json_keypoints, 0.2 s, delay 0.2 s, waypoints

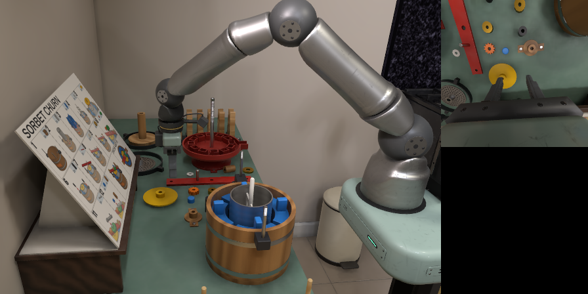R 580 -216 131, -1 0 -100, 1 100 0, 50. Base. Camera 595 734 632, -14 -90 -41, -99 14 3
{"arm": {"points": [581.2, -216.3, 251.1, 579.9, -251.1, 131.0, 580.7, -181.2, 131.1]}, "base": [0.0, 0.0, 0.000]}

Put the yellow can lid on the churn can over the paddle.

{"arm": {"points": [618.2, -264.5, 204.4, 618.8, -299.5, 84.4, 618.9, -229.6, 84.4]}, "base": [0.1, 0.5, 0.000]}
